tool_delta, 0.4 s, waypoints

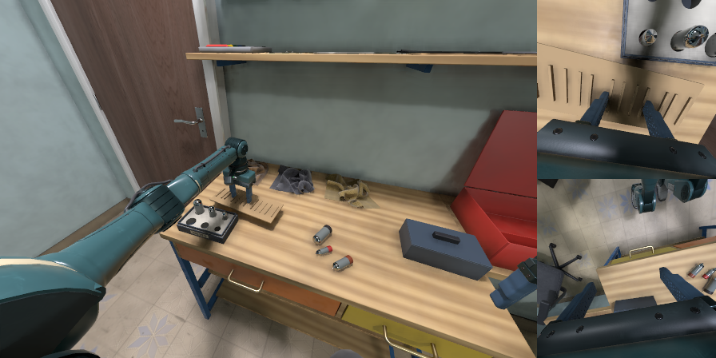R 411 314 115, 0 100 0, -94 0 34, 110. L -105 474 569, 0 100 0, -89 0 45, 60. Base. Head 20 34. Camera 1311, 0 57 83, 100 0 0

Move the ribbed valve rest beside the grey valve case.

R500500500 L507551512500500488495 B500500500
